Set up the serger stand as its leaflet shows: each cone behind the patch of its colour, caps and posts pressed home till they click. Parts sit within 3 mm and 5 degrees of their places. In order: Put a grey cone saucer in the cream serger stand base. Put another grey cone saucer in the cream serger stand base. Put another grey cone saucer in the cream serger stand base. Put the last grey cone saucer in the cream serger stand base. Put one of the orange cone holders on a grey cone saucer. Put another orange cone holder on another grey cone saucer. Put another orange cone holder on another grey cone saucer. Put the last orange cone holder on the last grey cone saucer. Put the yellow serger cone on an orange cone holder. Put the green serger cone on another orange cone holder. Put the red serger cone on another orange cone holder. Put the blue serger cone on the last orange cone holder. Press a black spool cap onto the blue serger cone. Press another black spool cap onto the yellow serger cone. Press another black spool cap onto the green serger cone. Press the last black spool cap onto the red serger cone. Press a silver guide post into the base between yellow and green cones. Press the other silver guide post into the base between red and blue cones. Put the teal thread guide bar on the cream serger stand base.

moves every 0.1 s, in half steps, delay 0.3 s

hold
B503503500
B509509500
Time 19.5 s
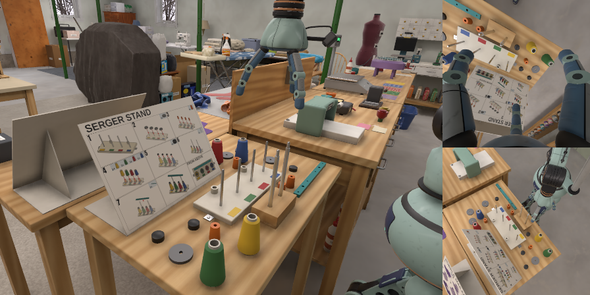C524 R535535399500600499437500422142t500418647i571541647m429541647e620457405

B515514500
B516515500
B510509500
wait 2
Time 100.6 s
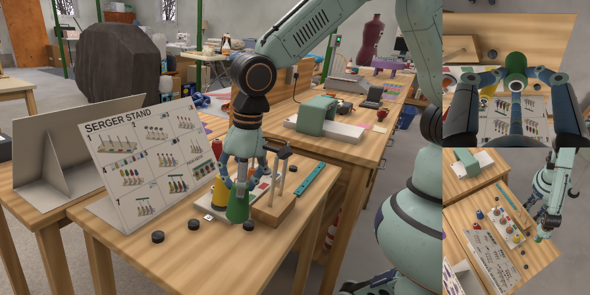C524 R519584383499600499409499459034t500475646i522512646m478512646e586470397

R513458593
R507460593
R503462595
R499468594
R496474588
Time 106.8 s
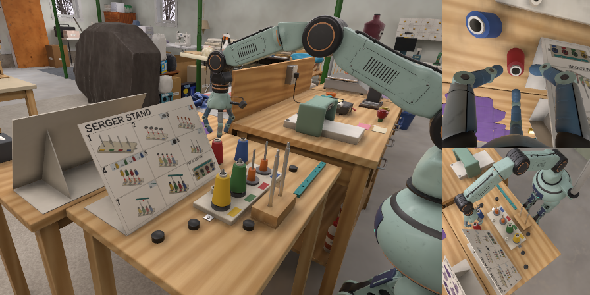C524 R503595493500600499418499443052t500467646i529517646m471517646e572506447

hold
hold
R500514500
R500530500
R500540500
R500540500t500504500i495497500m504498500
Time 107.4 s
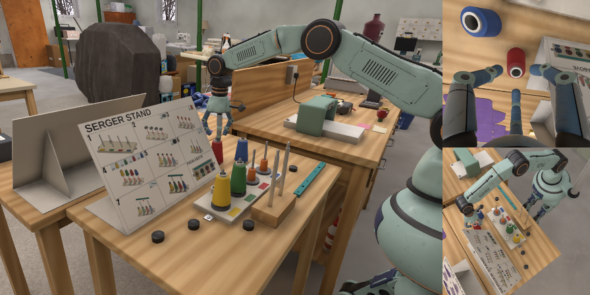C524 R503597493500600499418499443052t500467646i529517646m471517646e572507447

R500530500t500511500i490494500m510495500
R500518500i490494500
R500508500t500502500i499500499m501500500
Rt500503498i493496496m506496497
Rt500510496i485492493m514492494
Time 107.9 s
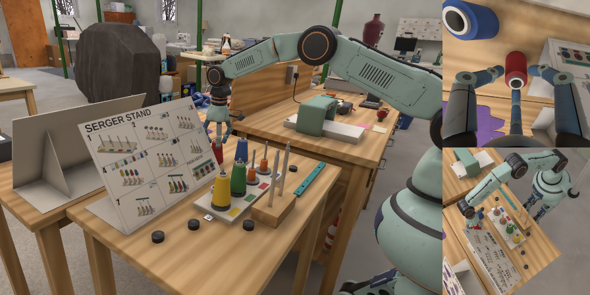C524 R503606493500600499418499443043t500471646i525514647m474515646e570511448

Rt500513494i482489491m518490491
R500500500t500513495i483490492m517491492
R500490500t500508497i489494496m511494496
R500474500
R503448497
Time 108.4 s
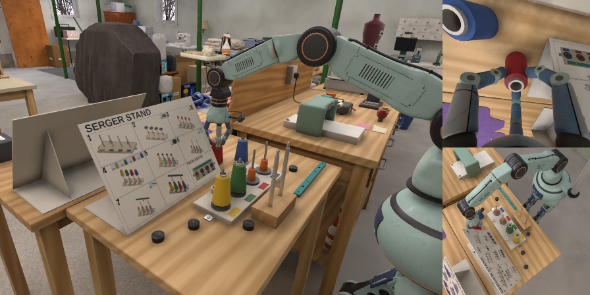C524 R503607493500600499418499443035t500475646i522512645m478513645e570512448

R505426491500502500500
R513410482500504500500t500509496i486492494m513492494
R520404472500508500500t500511496i484491493m514491493
R531408460500510500500t500512495i483490492m516490492
R540414447499510499500
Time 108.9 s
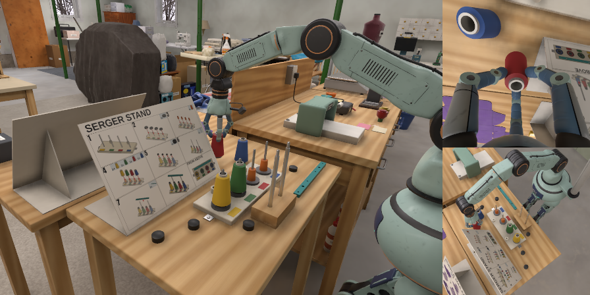C524 R504597493499600499417499444035t500475645i522512646m478513646e572506447

R548428438499510499500i483491492
R552438431499510499500
R556448424499510499500
R559460421499510499500
R561472421499508499500
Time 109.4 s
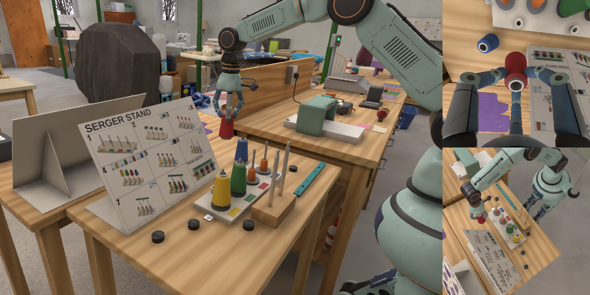C524 R514572479499600500412499452035t500475645i522512646m478512645e586479434

R557482425499506499500
R547498437499504499500
R535512453
R520522472
R509526487
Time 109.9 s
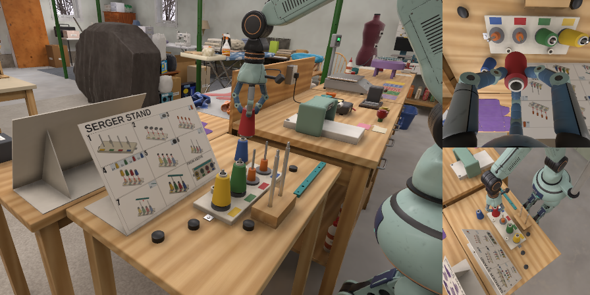C524 R529564460499600500409499458035t500475645i522512646m478512645e600466423

R504524496
R501516499
R500508500
hold
hold
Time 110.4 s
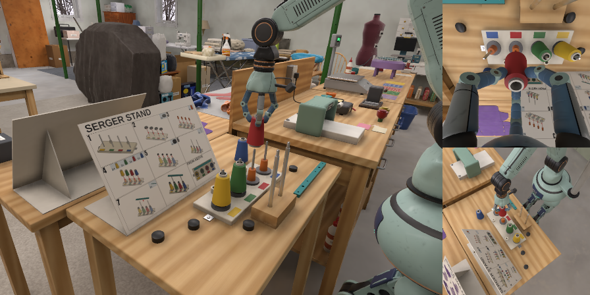C524 R534569453499600499409499459035t500475645i522512646m478512645e603464420

hold
R500504500
R500506500
R500508500
R501508501
R501510501
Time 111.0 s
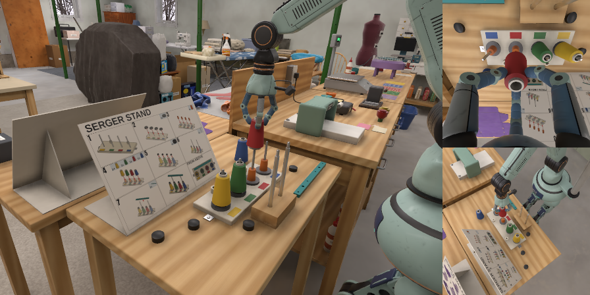C524 R534570453499600499409499459035t500475645i522512646m478512645e602464420

R500514500
R499522499
R499534499
R500550500
R500562500
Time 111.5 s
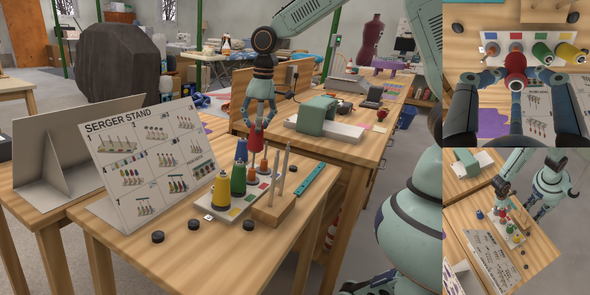C524 R534574453499600499409499459035t500475645i522512646m478512645e601465421

R500568500
R500566500
R500562500
R500552500
R500536500
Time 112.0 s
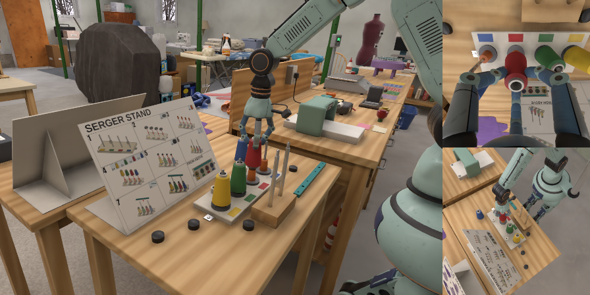C524 R534589453500600499409499459035t500475645i522512646m478512645e595469424

R500520500499500501500t500510497i488493495m512493495
R501510499t500503499i496497499m504497499
R500504500t500499500i501501500m499500500
Rt500497500i502502500m497502500
R500500500t500495500i504503500m496503500
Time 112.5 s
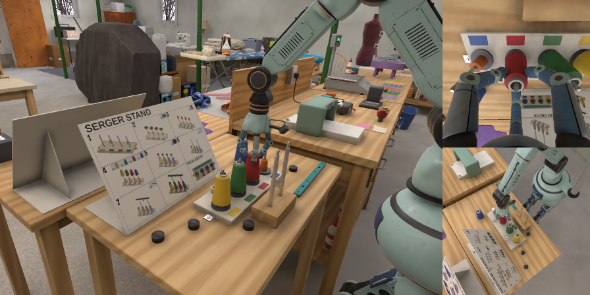C524 R534600453499600498409499459035t500474646i522512646m478512646e589474427

Rt500494500i506504500m495503500
Ri505503500
R500498500
R500488500
R501474501t500500501m499501501
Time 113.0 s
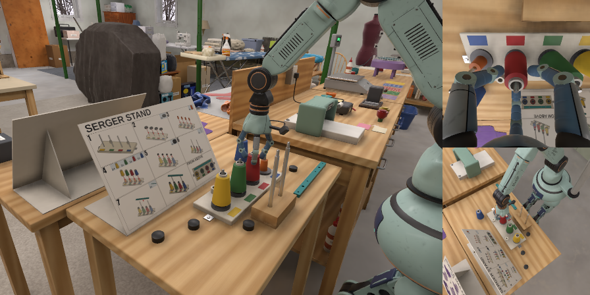C524 R534600453499600498409498459049t500467646i528516646m472516646e589474427

R500454506
R499440516
R495442538
R493454561
R490472585501500499500
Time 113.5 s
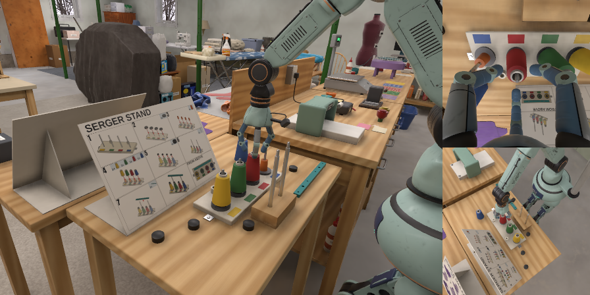C524 R534592454499600498409498459052t500466647i529517646m470517647e592472426

R488486603
R487502610
R488514608
R489524601t500499500
R489534590
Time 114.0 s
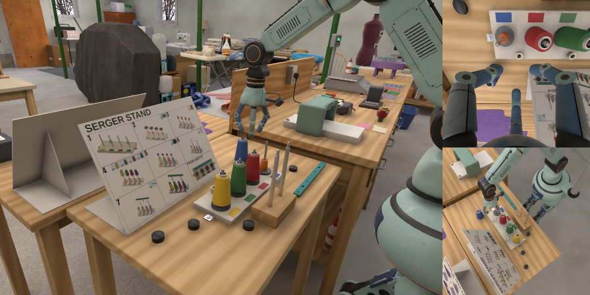C524 R531584478499600498409499459052t500467647i530517646m470517647e591476435

R492542566
R496546540
R498538517
R499526504
R500514500
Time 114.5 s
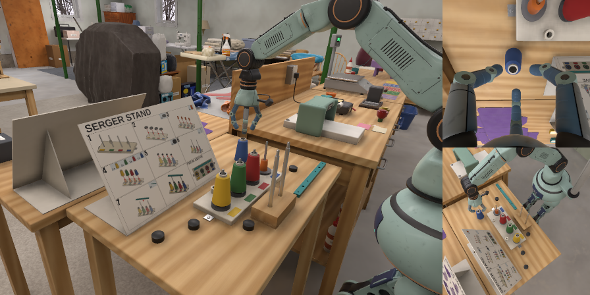C524 R528592498500600498409499459052t500466647i529517646m470517647e586488446

hold
hold
hold
R499514499
R497530500
R499540501
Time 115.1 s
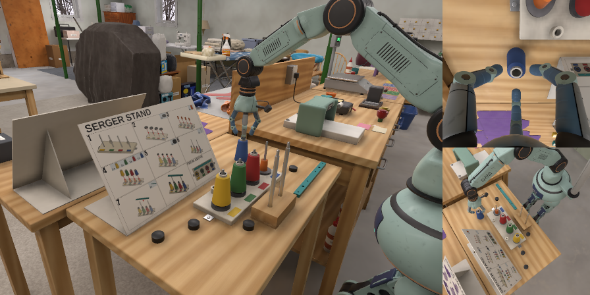C524 R528597499499600499409499459052t500466647i529517646m470517647e585491449

R500540500t500507500i495498501m506497500
R500532500t500513500i490495501m511494500
R500518500t500512500i490494500m511494500
R500508500t500502499i497498499m504498499
Rt500505496i492495495m508495495
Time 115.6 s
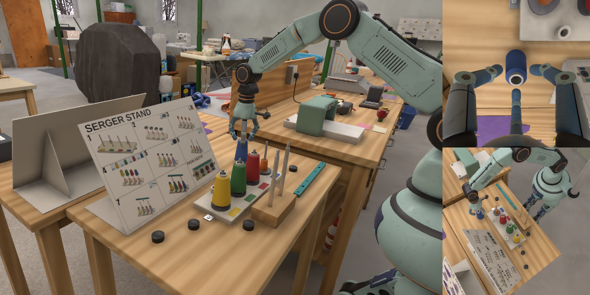C524 R528604499499600499409499459050t500467647i529516646m472517647e583495450

Rt500511494i485491492m515491492
Rt500514494i482489491m518490491
R501500499i483490492
R501490499
R500476500m516490492
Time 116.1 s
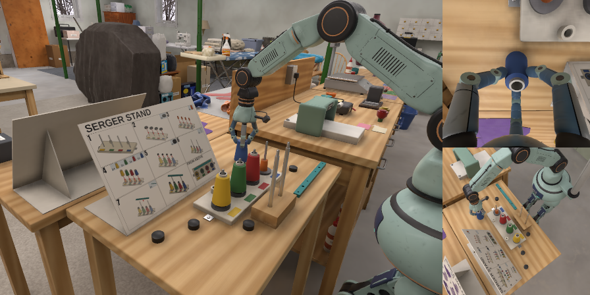C524 R528607499499600499409499459036t500475646i523513646m478512646e582496451

R503452497
R505432491
R512416481
R518406471
R526408459
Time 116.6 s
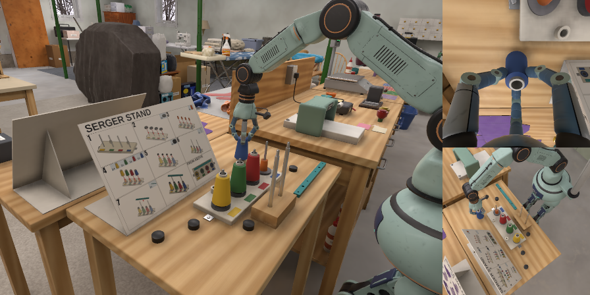C524 R528602499499600499409499459034t500475646i523513646m479512646e584493449

R533416452
R538422443
R542430439
R542442436
R538458440
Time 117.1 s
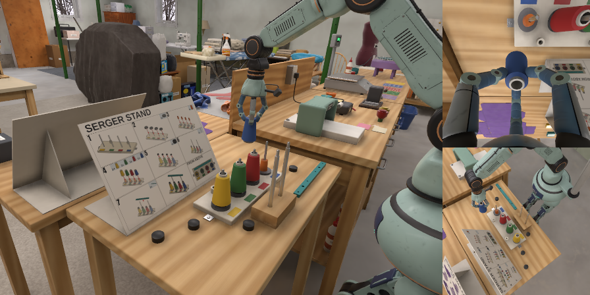C524 R534578490499600500409499459034t500475646i523513646m479512646e594477439

R530480452
R524500465
R513514480
R507520490500500500500
R503520497
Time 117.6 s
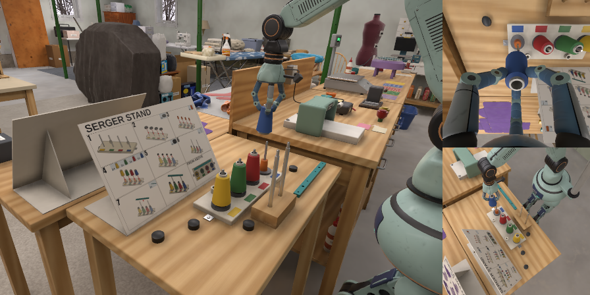C524 R545565474499600500409499459034t500475646i523513646m479512646e606464426

R501516499
R500508500
hold
hold
R499502501499500499500
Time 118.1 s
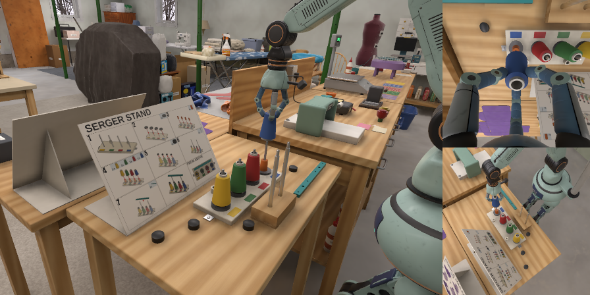C524 R547569471499600500409499459034t500475646i523513646m479512646e607463425

R500504503500500497500
R500506503500500497500
R500508500
R500512500
R500514500
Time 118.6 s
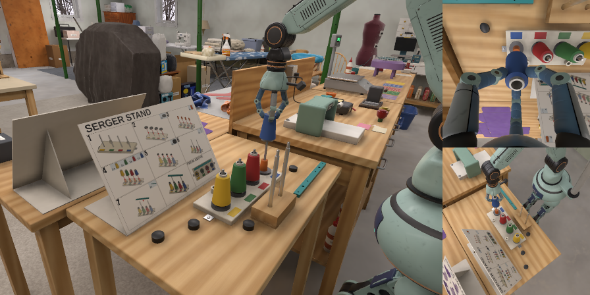C524 R547570472500600499409500459034t500475646i523513646m479512646e606464426

R500522500
R500534500
R500550500
R500562500
R500568500
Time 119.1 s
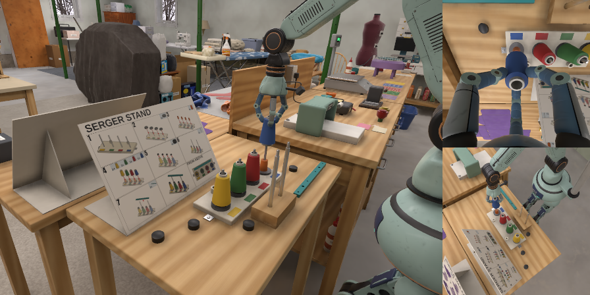C524 R547575472501600499409500459034t500475646i523513646m479512646e604465427

R500566500
R500560500
R501552499
R500536500
R500522500t500510496i488493494m512493494
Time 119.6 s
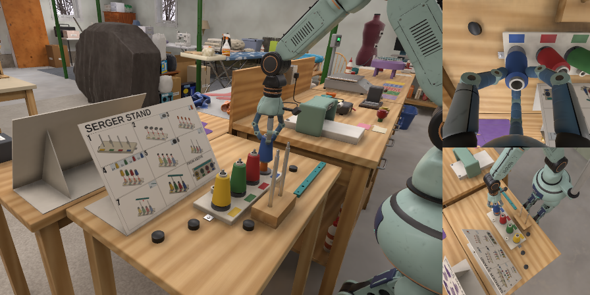C524 R547592472501600499409500459034t500475646i523513646m479512646e598470432

R500510500t500503499i496497499m504497499
R500504500t500499500i501501500m499500500
Rt500497500i503502500m497502500
R500500500t500495500i504503500m496503500
Rt500493500i505504500m493504500
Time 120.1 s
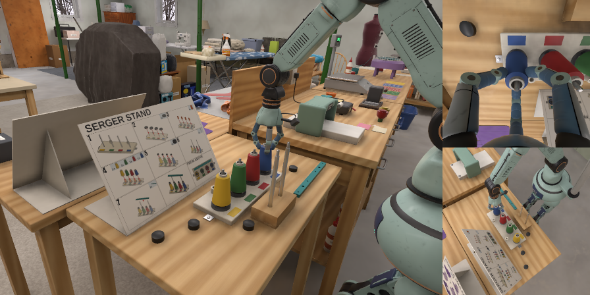C524 R547599472501600499409500459035t500475646i523513646m479512646e594474435

Ri504502500
R500498500
R500490500t500499501i501500501
R500480500
R504468501
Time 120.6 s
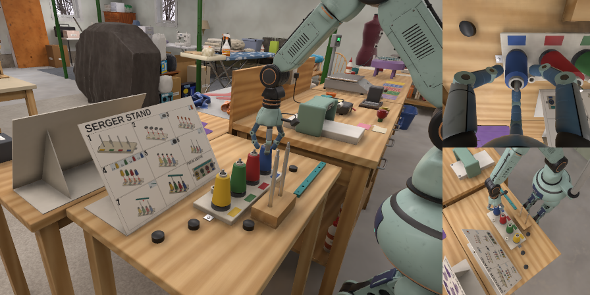C524 R547599472501600499409500459050t500467646i529517646m471516646e594474435

R510462504
R527470511
R548486519t500501499i498499499
R566506528t500501500i499500500m501499501
R578524533t500503500i497499500m503499501
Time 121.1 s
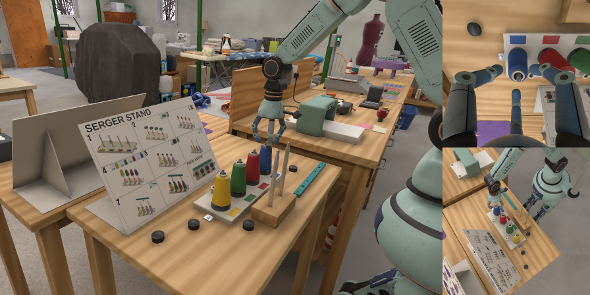C524 R548592473500600499409500459052t500466647i530517647m471517646e597471433

R582538534500500500500t500504499i495497499m504498499
R579550532t500503500i497499500m503498500
R569562528t500505499i494497498m506496498
R555568523500500500500t500499500i500500501m500500501
R533564514t500499500
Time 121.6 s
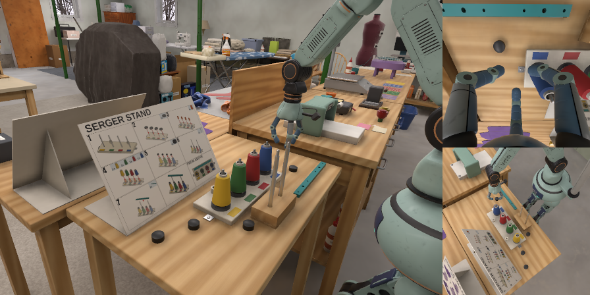C524 R568597481500600499409499459045t500470646i526515646m473515646e604469436

R517558508i502501501m498501501
R506542503
R501526501
hold
R500502500
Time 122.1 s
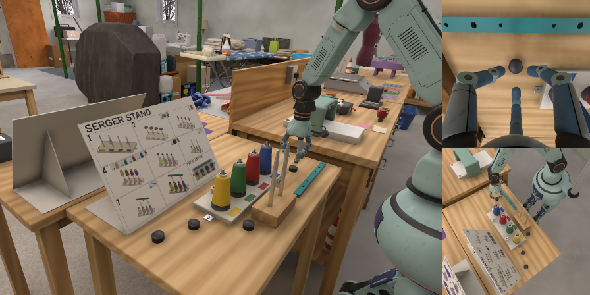C524 R578614485500600498409499459043t500470646i525515647m474515647e603476447

hold
hold
R499510499501500501500
R500522497
R500530500
R500530500t500505501i494497500m506497500
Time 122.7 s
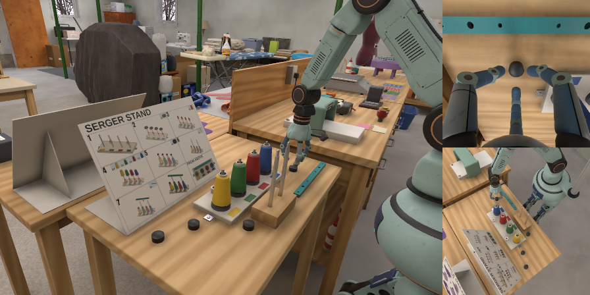C524 R578616485500600499409499459043t500470646i525515647m474515647e602478449

R500522500t500511501i489494500m511494500
R500514500t500512500i490494500m511494500
Rt500504498i495497498m505497498
R500502500t500510495i486492492m514492492
Rt500518491i477486485m523486485
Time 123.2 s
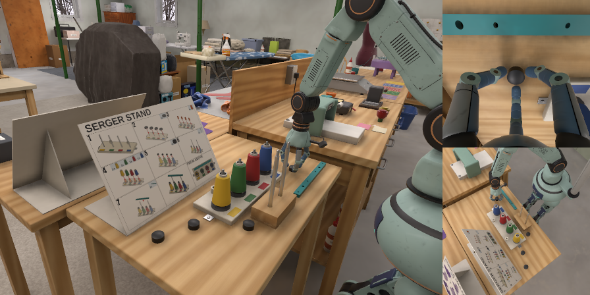C524 R578623485499600499409499459033t500475647i521512647m479512647e599482452

Rt500521489i474485483m526485483
R500498500
R500488500
R500474500
R496454499
